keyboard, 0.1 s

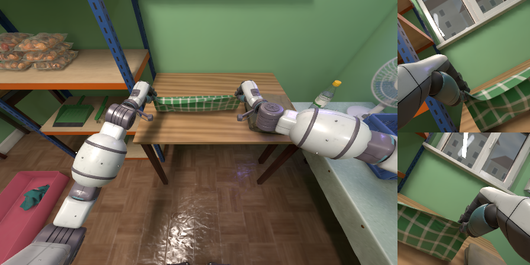R 206 452 606, -13 71 69, -4 -70 71, 0, tips 20 52 153, 30 63 155, 5 61 154. L -241 462 616, 12 71 69, -4 70 -71, 0, tips 20 -49 153, 31 -63 155, 4 -58 153. Base. Head 0 52. Camera 1386, 0 78 62, 100 0 0

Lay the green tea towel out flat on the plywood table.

R> f6 s6 L> f6 s6
